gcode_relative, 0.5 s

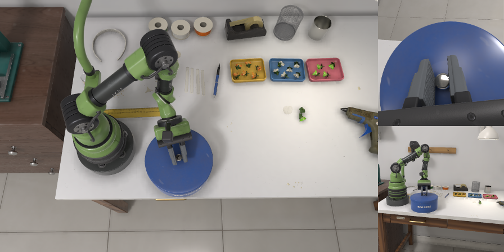R 233 -65 865, 21 -79 -57, -97 -26 0, 20. Camera 259 -296 1689, 0 37 -93, 100 -1 0

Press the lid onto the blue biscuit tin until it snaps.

G91 G1 X0.1 Y0.0 Z4.9 A0.0 B0.0 C0.0 S34.9
